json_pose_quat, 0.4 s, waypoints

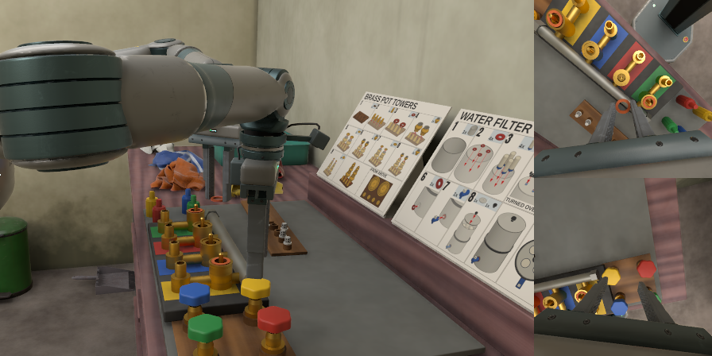R 547 -366 963, -1 1 -100, -36 -93 -1, 69. L 561 13 957, 1 0 -100, -76 65 0, 33. Base. Camera 344 -1045 1277, 29 92 -25, 96 -29 4
{"right": {"position": [0.547, -0.366, 0.963], "rotation": [0.003, -0.983, 0.185, 0.004], "gripper": 0.069}, "left": {"position": [0.561, 0.013, 0.957], "rotation": [0.004, -0.420, 0.908, 0.001], "gripper": 0.033}, "base": [0.000, 0.000, 0.000]}

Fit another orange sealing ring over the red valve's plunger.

{"right": {"position": [0.554, -0.435, 0.939], "rotation": [0.000, -0.978, 0.206, 0.000]}, "left": {"position": [0.517, -0.032, 0.942], "rotation": [0.001, -0.407, 0.913, 0.000], "gripper": 0.030}}
